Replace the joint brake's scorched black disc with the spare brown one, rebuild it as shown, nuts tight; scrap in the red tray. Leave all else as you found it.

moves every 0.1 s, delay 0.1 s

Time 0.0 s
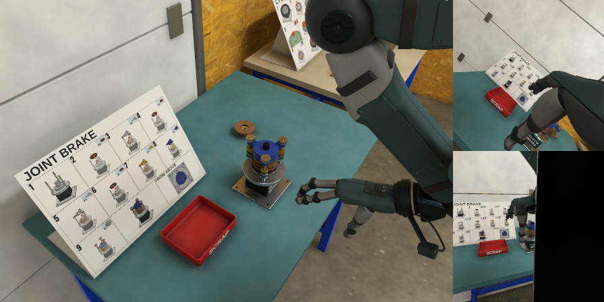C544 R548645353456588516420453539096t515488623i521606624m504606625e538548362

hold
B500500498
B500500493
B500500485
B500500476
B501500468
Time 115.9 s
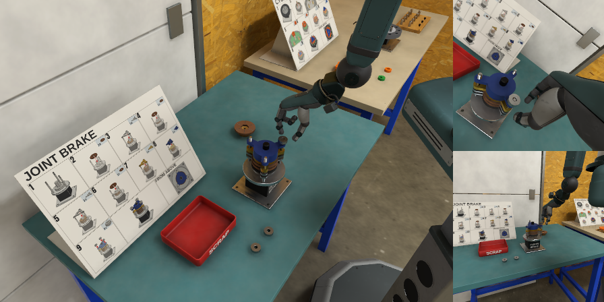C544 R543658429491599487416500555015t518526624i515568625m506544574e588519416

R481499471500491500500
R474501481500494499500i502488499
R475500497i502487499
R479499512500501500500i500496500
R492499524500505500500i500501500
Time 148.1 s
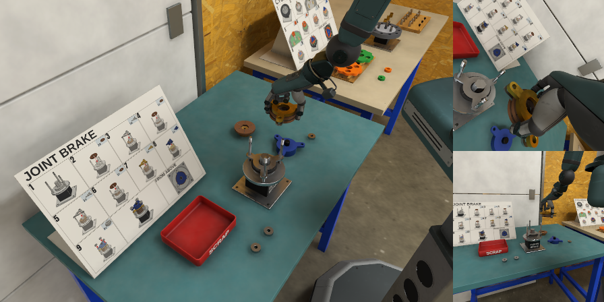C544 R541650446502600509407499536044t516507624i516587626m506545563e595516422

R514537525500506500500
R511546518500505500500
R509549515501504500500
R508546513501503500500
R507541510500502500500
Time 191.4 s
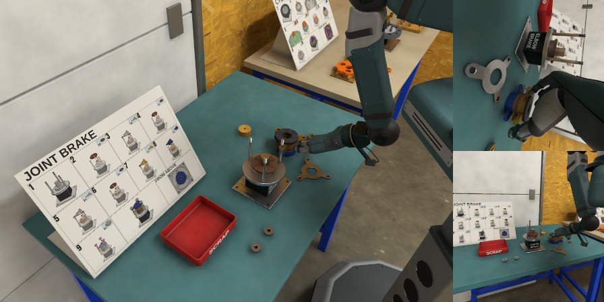C544 R562684448479564574404501471051t515501624i515592625m506543574e574564435

hold
R500500499496502501500t500510500i500489500
R500500498492505503500t500504500i500495500
R501500497489508504500t500513500i500488500m500500498
R501500497487509505500t500504500i500495500m500500501
R501500497488509504500t500504500m500500501
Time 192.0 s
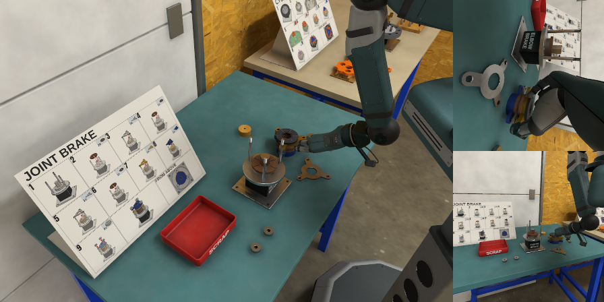C544 R563684447481572567402494479037t515511624i515582625m506543573e574562435

R501500498490507503500t500505500i500494500m500500501
R500500498491506503500t500515498i501484498m500500497
R500500498492506503500t500503500i500497500m500500499
R501500498492506503500t500495500i500507500m500500501
R501500498492506503500
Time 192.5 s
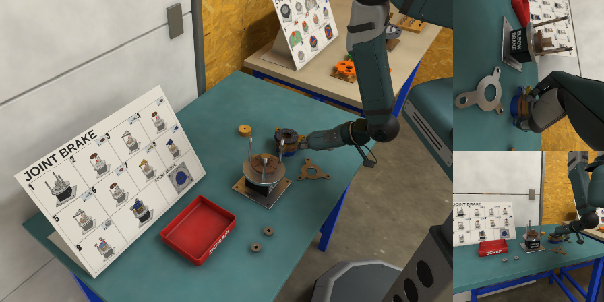C544 R563685445484581556401485494023t515520624i516572625m506543573e574560436

R501500498491507503500
R501501498491507503500
R501501499492506503500
R500500499492506503500
R500500498492506503500
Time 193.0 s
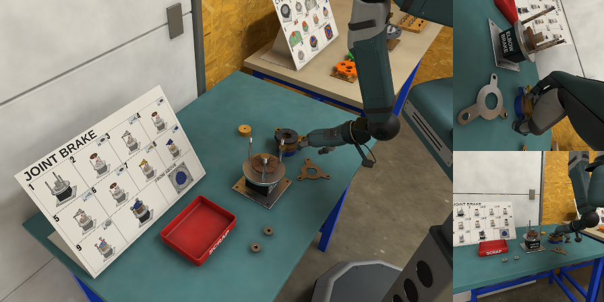C544 R564686444486588545402480508034t515513624i515580625m506543574e575559436

R501500498492507503500
R502501498492507503500
R501501498492507503500
R501501498492507502500
R501500498492507502500
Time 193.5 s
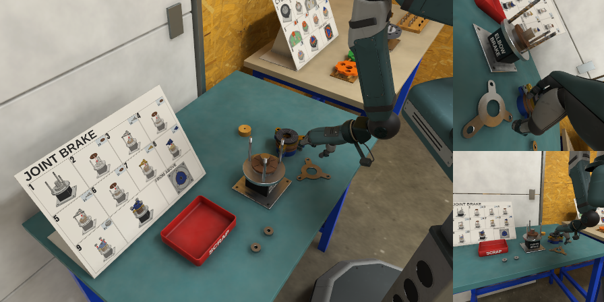C544 R564686442486593533405477523034t515513624i515580625m506543574e575558436

R501500498492507503500
R501501498492507503500
R501501498493507503500
R501501499493507503500
R501501498492507503500
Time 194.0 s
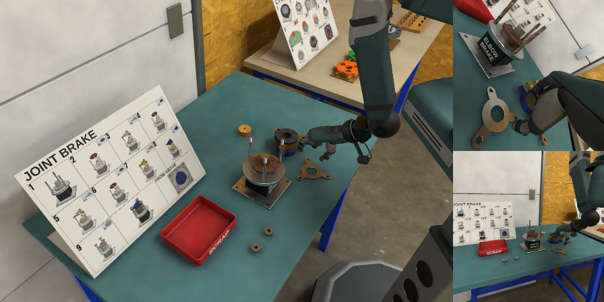C544 R564687441484596522410477537034t515513624i515580625m506543574e576558437

R501501498492507502500
R501500498492507502500
R501501498493507503500
R501501498493507503500
R502501498493507503500
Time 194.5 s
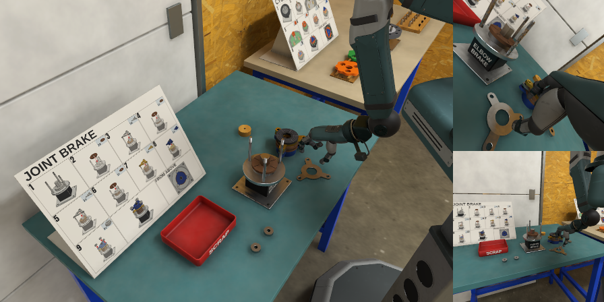C544 R565687440481598510417479551034t515513624i515580625m506543574e576558437

R502501499492507503500
R502501499492507502500
R501501498492507502500
R501501498493507503500
R501501498493507503500
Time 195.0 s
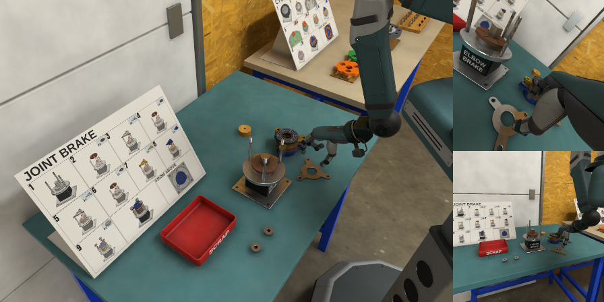C544 R565688438478597500425483565034t515513624i515580625m506543574e576558438

R502501498493507503500
R502501498492508503500
R502501498492508502500
R501501498493507502500
R501501498493507503500
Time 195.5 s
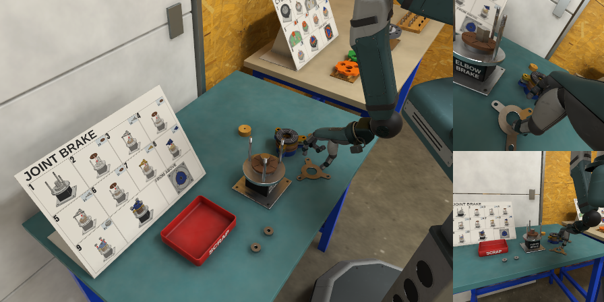C544 R565688437472596490436489576034t515513624i515580625m506543574e576559438

R502502498492509503500
R502502498490510503500
R502501498491509503500
R502501498494507503500
R501501499497504502500
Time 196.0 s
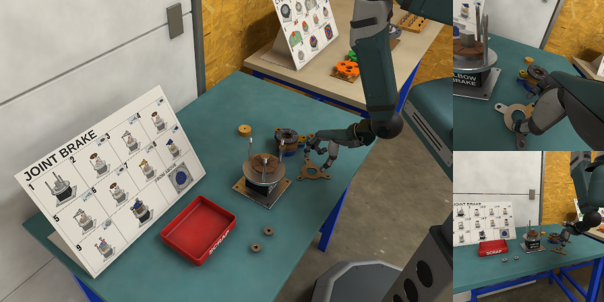C544 R566689435465592481449498586034t515513624i515580625m506543574e576560438

hold
hold
hold
R500508500500500499500
R500516500
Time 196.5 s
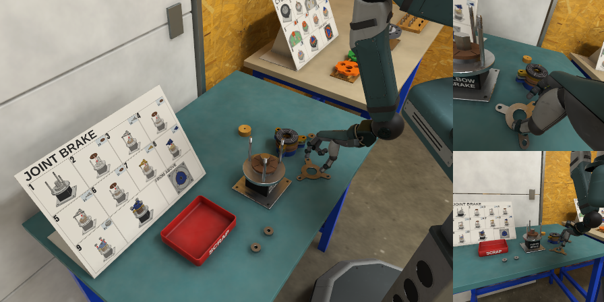C544 R566689435463591480451499587034t515513624i515580625m506543574e576560438

R499519500
R499515500
R500508500
hold
hold
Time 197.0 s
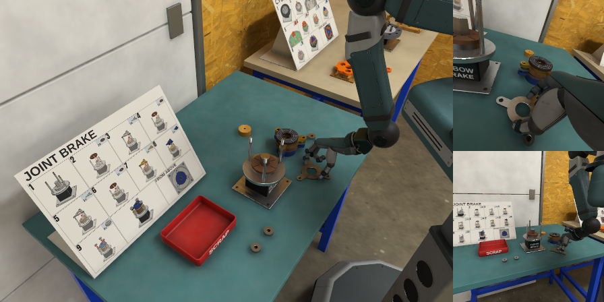C544 R566696435464591480450499587034t516513624i516580625m506543574e575567439

R500501501t500505500i500495500
R500501501500500500500
R500501500t499505500
Rt499505500i499496500
Ri499500500
Rt499500500
Rt500506499i501493499m500500499
Rt500514498i502484498m500500497
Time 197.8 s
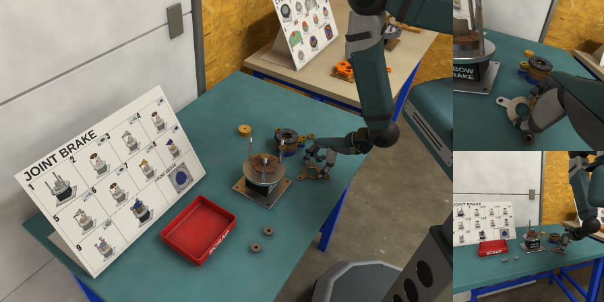C544 R566696435464591480450499587028t516517624i515578625m506543574e575567439

Rt500520496i502479496
Rt500520496m500500497
R500502500500499499500m500500497
R499502500502495496500m500500497
R498501500504491493500m500500497
R498501499505489492500
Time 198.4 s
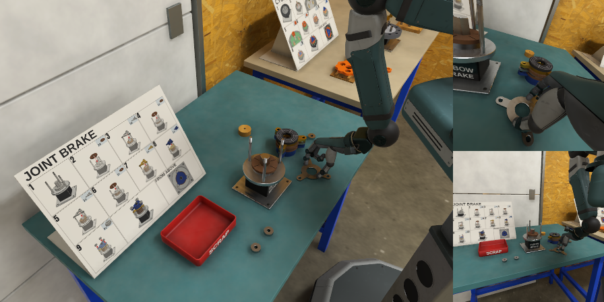C544 R566696435468593481447499585028t517517624i515577625m506544569e575565439

R497501499506489492500m500500497
R497501498506489493500
R498501498506489493500m500500497
R498501498506488493500
R498501498506488494500
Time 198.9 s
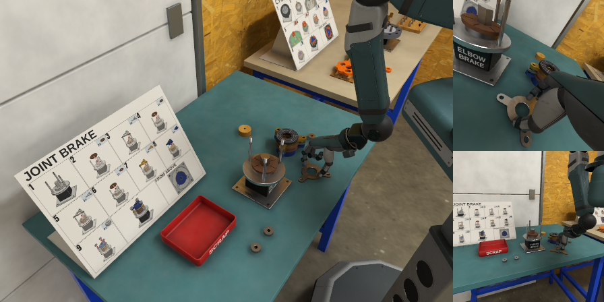C544 R565696435483598486431499573028t518517624i515577625m506544565e575561437

R498501498506489495500m500501498
R498501498506489495500
R498501499506488495500
R499501499507488495500
R499501498507488496500
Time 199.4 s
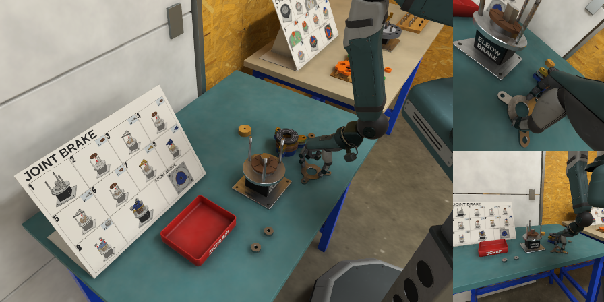C544 R565696435495600494418499557028t518517624i515577625m506545562e575558435

R499502498507488496500
R499502498507488496500
R500502498506489497500
R500502499504493499500
hold
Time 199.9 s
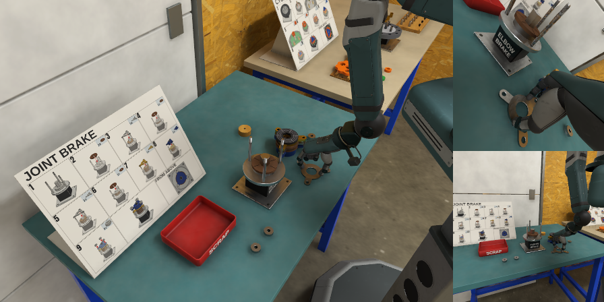C544 R565696434502600505409500541028t518517624i515577625m506545562e574557433

hold
Rt500523495i503477495
R500501500t500525494i503474494
Rt500526494
R500499500
R500498500500500500500
R500496500
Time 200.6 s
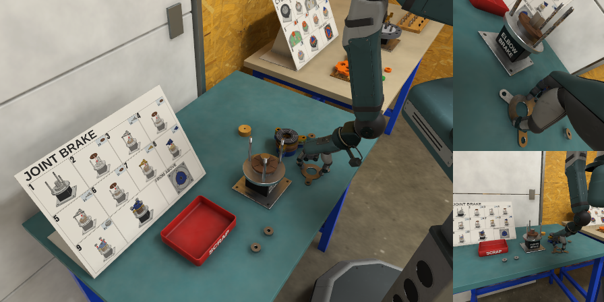C544 R565696434502600506408499539028t517517625i515577625m506545562e574557433

R500494500
R501492500
R501492500
R500493500
R500495500
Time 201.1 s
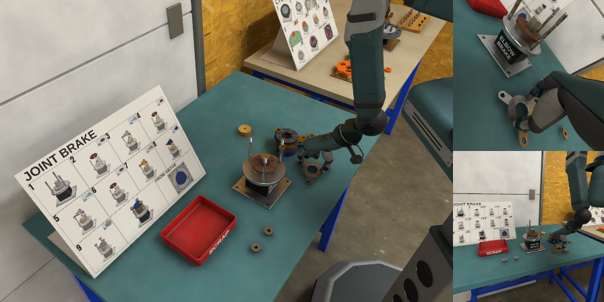C544 R565693434502600506408499539028t517517625i515576625m506545562e575554432

hold
hold
hold
R499495500
R499489500
R499484501
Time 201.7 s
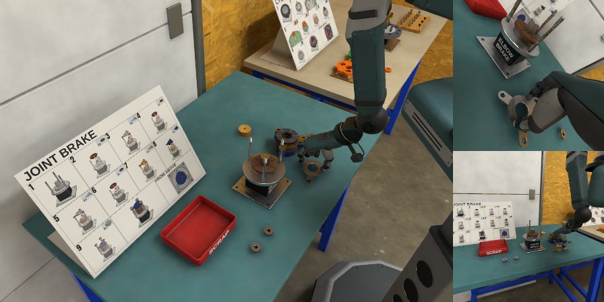C544 R564691434502600506408499539028t517517625i515576625m506545562e575551432

R499482501
R498481501
R498480501
R498481503
R497483506500501500500
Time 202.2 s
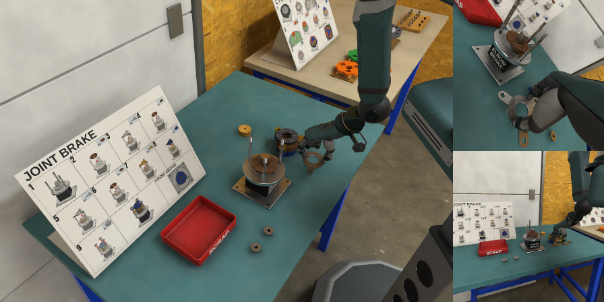C544 R563681435502600506408499539028t517517625i515576625m506545562e579541430

R494489511500502500500
R492494515500503500500
R492498517500503500500
R492499518500503500500
R492499518500503500500
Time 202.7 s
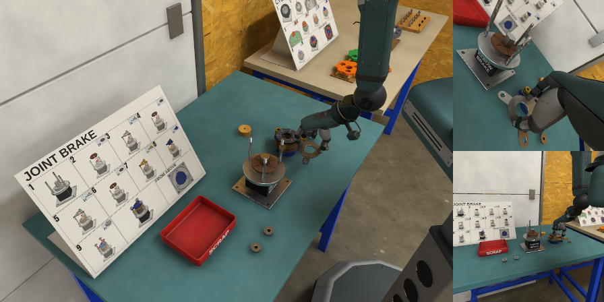C544 R560678441502600506410499543028t517517625i515576625m506545562e582537432

R492499518500503500500
R492499518500503500500
R493499518501503500500
R493499518501503501500
R492500518500503500500
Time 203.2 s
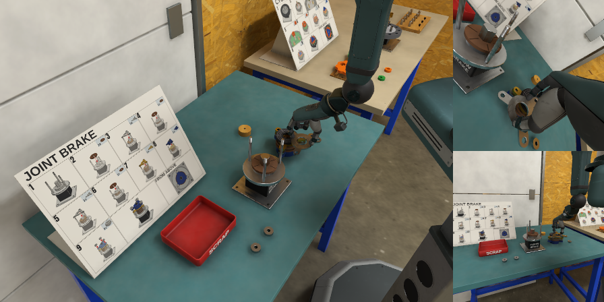C544 R556677450502600506412499548028t517517625i515576625m506545562e584537436

R492500518500503500500
R492499518
R493499518501502500500
R493500518500503500500
R493502516
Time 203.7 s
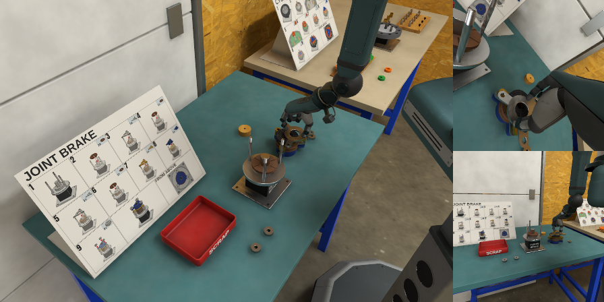C544 R552678460503600506414499552028t517517625i515576625m506545562e586538439

R494504513500502500500
R497507508
R499507503
R501504501
R501501500
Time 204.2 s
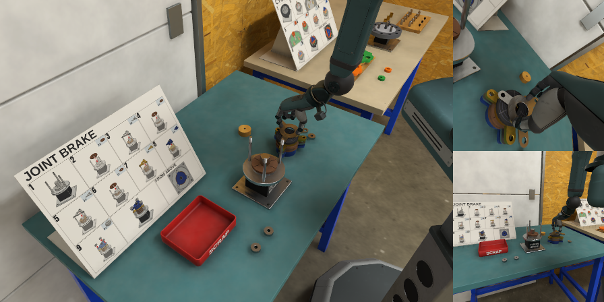C544 R549681464503600505416499554028t517517625i515576625m506545562e585541441

hold
hold
R500500500
R500501500
hold
hold
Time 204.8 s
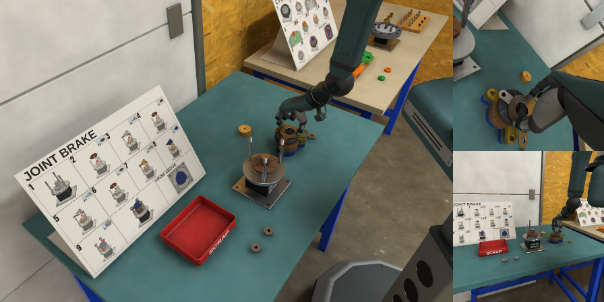C544 R550681464503600505416499554028t517517625i515576625m506545562e585541441

hold
Rt500523495i503478495m500500501
Rt499508499i501492499m500499505
Rt499491500i500509500m500499509
Rt499484500i500516500m500501508
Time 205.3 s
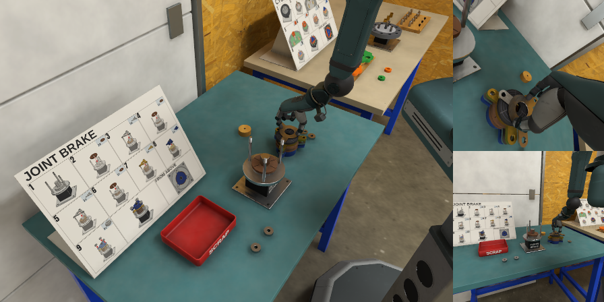C544 R549681464503600506416499554028t516517625i515577625m506543568e585541441

Rt499482500i500517500m500500506
Ri500508499m500500504
Rt500497500i500502500
hold
hold
hold
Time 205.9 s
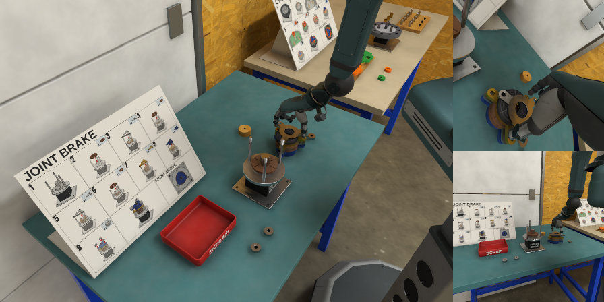C544 R550681464503600506416499554053t515501625i515593626m506544574e585541441

R501502501501499500500
R501505501502497499500
R501505501502497499500
R500504500502497499500
R501502500
R501501500
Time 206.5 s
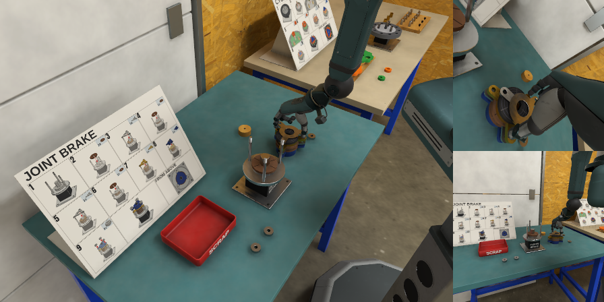C544 R550683464504600509413499550053t515501625i515593626m506544574e585543441

hold
hold
Rt500503500i500496500
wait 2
R500500500t500503500i500496500
hold
Rt500503500i500496500
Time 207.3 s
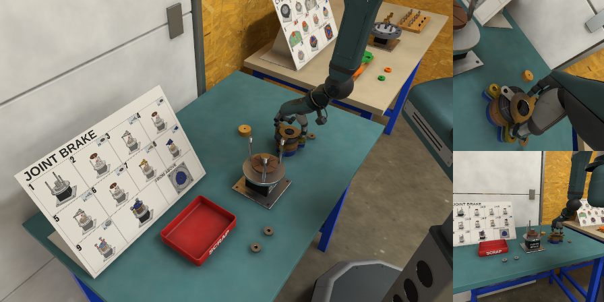C544 R550683465504600509413499550045t515505625i515586626m506544574e585543441

Rt500503500i500496500
Ri500496500
Rt500503500i500501500
hold
Rt500503500i500495500m500500499
Rt500513499i501484498m500500497
Rt501523497i502475496
Rt501526497i502475496m500500497
Rt502528495i502473495m500500497
Rm500500497
Rm500500497
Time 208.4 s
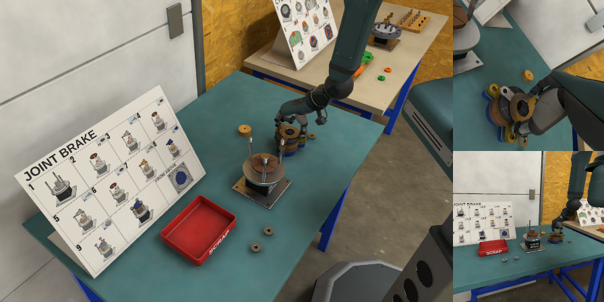C544 R550683465504600509413499550038t515510624i515582625m506544570e585543441

Rm500500497
hold
R500499500m500500497
R500498500
R500497500
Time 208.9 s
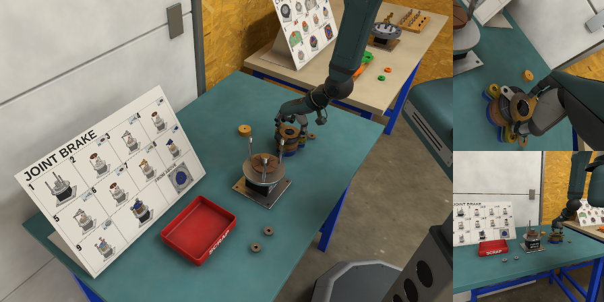C544 R550683465504600509413499550038t516510624i514582625m506544565e585543441

R501495500t500527496m500501498
R501494500
R500494500
R499494500
hold
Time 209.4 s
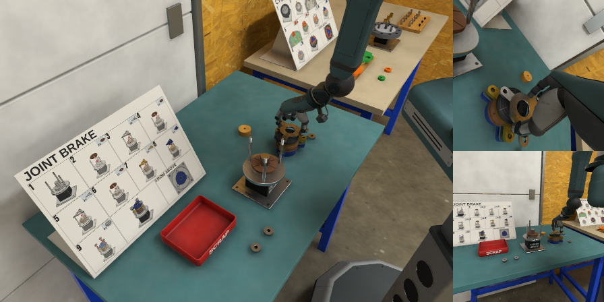C544 R550681465504600509413499550039t515509624i514582625m506545563e585541441

hold
hold
R501491500
R500482499
R498470495500498500500
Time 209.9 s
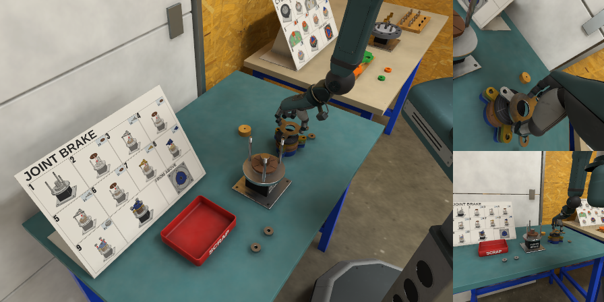C544 R550677464504600509413499550039t515509624i515582625m506545563e587538440

R494463489500497500500
R490455482500495500500
R487452476500494500500
R484455470500492500500
R481462465500490500500
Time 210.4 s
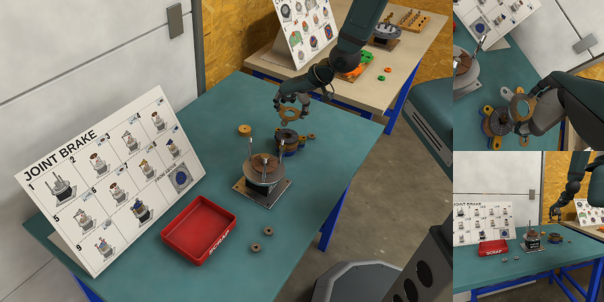C544 R545655455503599510409498541039t514509624i515582625m506545563e594519427

R476476458500489500500
R473489451499487500500
R472497449499487500500
R473499451500487500500
R477500458500489500500
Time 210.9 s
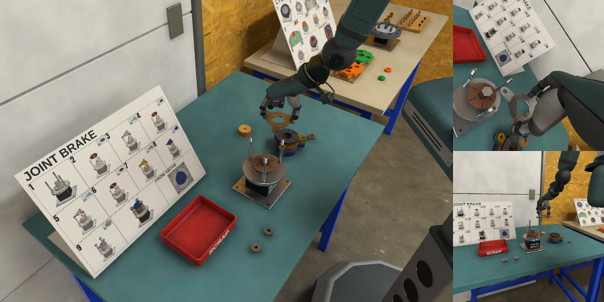C544 R532649432501599510402499521039t514509624i515582625m506545563e592515414

R482502466499492500500
R487507476499495500500
R491511483499496500500
R496513490
R498511496500499501500
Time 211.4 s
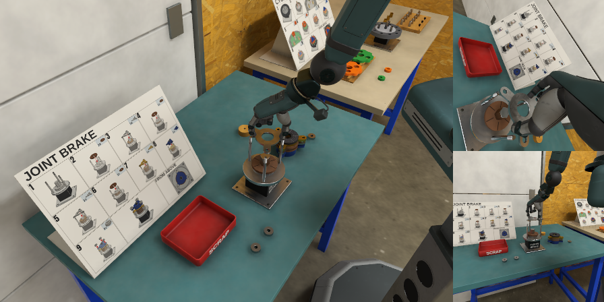C544 R526653421500600510401499511039t514509624i515582625m506545563e587519409

R500507499500500501500
hold
hold
hold
R500499500499501500500
R500500500
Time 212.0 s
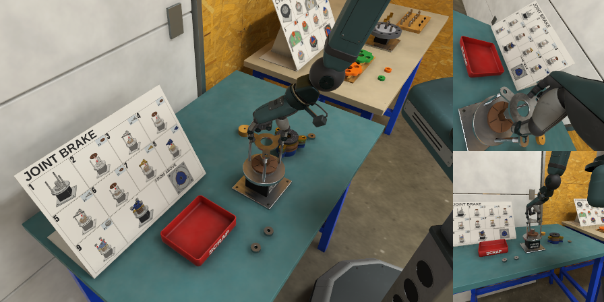C544 R526655421500600510401499511039t514509624i515582625m506545563e585520409

hold
R501501500
R501501500
R501502500
R500503500
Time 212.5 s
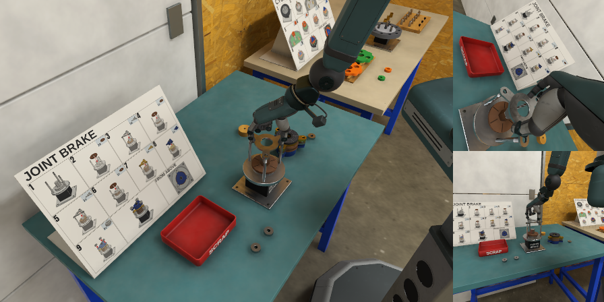C544 R526655421500600509401499512039t514509624i515582625m506545563e585521409

R500503500
R500503500
R501503500
hold
hold
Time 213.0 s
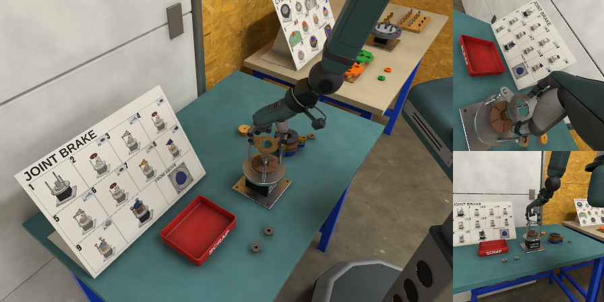C544 R526657421500600509401499512039t514509624i515582625m506545563e584522410

hold
R500506500
R500514500
R500520500
R500521500
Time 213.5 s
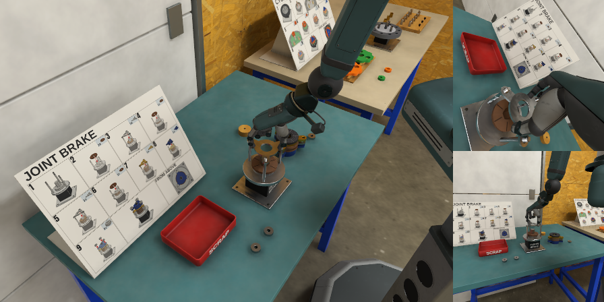C544 R526662421500600509401499512039t514509624i515582625m506545563e581526410

R500521500
R501520500
R500518500
R501514500
R501507499
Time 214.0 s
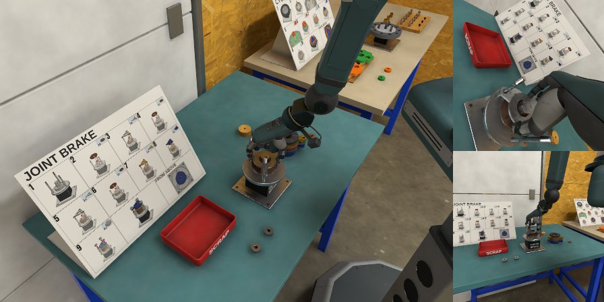C544 R526672421500600509401499512039t514509624i515582625m506545563e575534412

hold
R500499500
hold
R500500500t502521498i503479497
Rt501507500i501493500
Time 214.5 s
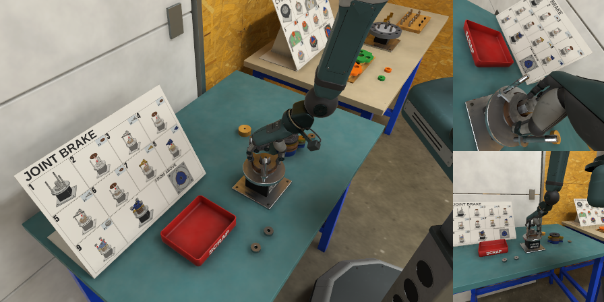C544 R526673421500600509401499512039t514509624i515582625m506545563e575535412

Rt500499500i500501500
Rt500497500i499503500
Rt500496500i500505500
Rt500489500i500513500m500499505
Rt500491500i500510500m500500506
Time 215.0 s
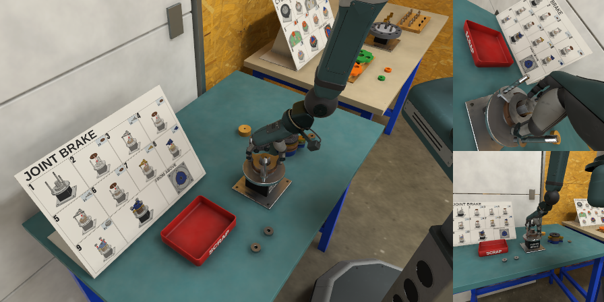C544 R526673421500600509401499512049t514503624i515590626m506544564e575535412

Rt500495500m500500506
Rt501500500m500500506
Ri501500500m500499505
hold
Rm500500502
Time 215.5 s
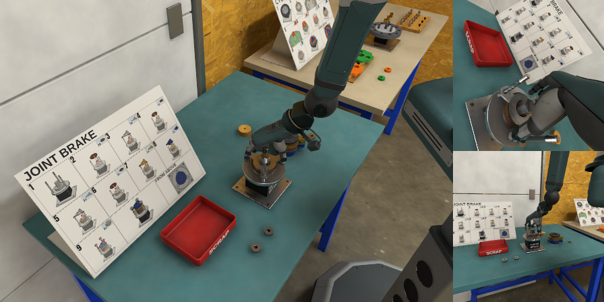C544 R526673421500600509401499512056t515498624i515595625m506544574e575535412

hold
R500499500t500499500i500501500
R500493500
R501484500
R501473500
R501466500
R500462500
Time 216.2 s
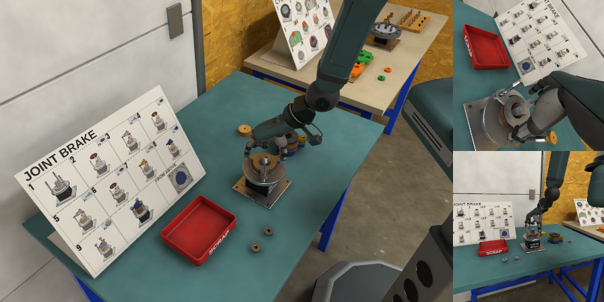C544 R526665421500600509401498512057t515497624i515596625m506544574e580527410

R501464501
R503472505500502500500
R505481510500503500500
R508490517500504500500
R512496523500506499500
